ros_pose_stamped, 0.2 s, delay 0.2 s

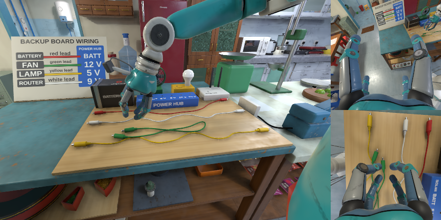R 464 -238 72, 21 32 -92, 26 -93 -26, 28, tips 0 -21 123, 21 0 123, 0 21 123, -20 0 123. L 341 368 429, 72 -48 -50, -29 -86 42, 126, tips 0 73 123, 73 0 123, 0 -73 123, -73 0 123. Base. Head -44 28. Camera 142 -63 266, 64 -61 -47, -69 -72 0
right_pose: {position: {x: 0.4637, y: -0.2379, z: 0.0717}, orientation: {x: -0.974, y: -0.114, z: -0.124, w: 0.150}}
right_gripper: {position: 0.0282}
right_thumb: {thumb_x: 0.0000, thumb_y: -0.0208, thumb_z: 0.1229}
right_index: {index_x: 0.0205, index_y: 0.0000, index_z: 0.1231}
right_middle: {middle_x: 0.0000, middle_y: 0.0208, middle_z: 0.1234}
right_ring: {ring_x: -0.0202, ring_y: 0.0000, ring_z: 0.1233}
left_pose: {position: {x: 0.3408, y: 0.3676, z: 0.4293}, orientation: {x: 0.865, y: -0.037, z: 0.426, w: 0.262}}
left_gripper: {position: 0.1261}
left_thumb: {thumb_x: 0.0000, thumb_y: 0.0727, thumb_z: 0.1231}
left_index: {index_x: 0.0728, index_y: 0.0000, index_z: 0.1231}
left_middle: {middle_x: 0.0000, middle_y: -0.0728, middle_z: 0.1231}
left_ring: {ring_x: -0.0728, ring_y: 0.0000, ring_z: 0.1231}
base: {forward: 0.0000, left: 0.0000, turn_left: 0.000}
head: {pan: -0.767, tilt: 0.489}

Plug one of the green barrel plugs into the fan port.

right_pose: {position: {x: 0.4642, y: -0.2295, z: 0.0533}, orientation: {x: -0.973, y: -0.128, z: -0.121, w: 0.152}}
right_gripper: {position: 0.0284}
right_thumb: {thumb_x: 0.0000, thumb_y: -0.0207, thumb_z: 0.1229}
right_index: {index_x: 0.0204, index_y: 0.0000, index_z: 0.1235}
right_middle: {middle_x: 0.0000, middle_y: 0.0204, middle_z: 0.1237}
right_ring: {ring_x: -0.0205, ring_y: 0.0000, ring_z: 0.1234}
left_pose: {position: {x: 0.3410, y: 0.3677, z: 0.4293}, orientation: {x: 0.865, y: -0.037, z: 0.426, w: 0.262}}
head: {pan: -0.764, tilt: 0.488}
